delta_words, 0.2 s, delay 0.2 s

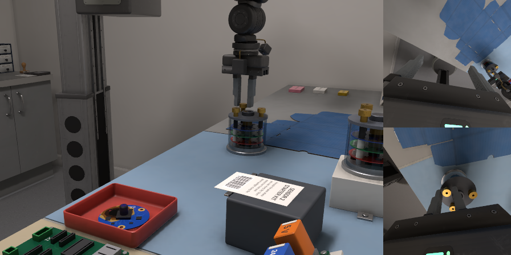R 137 190 968, 0 100 0, 84 0 -54, 26. L 355 -118 1329, 0 100 0, -18 0 -98, 110. Base. Camera 1130, 0 26 97, 100 -1 0

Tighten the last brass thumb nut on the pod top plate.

R left 1 down 2 ccw 56 L right 0 B500500500
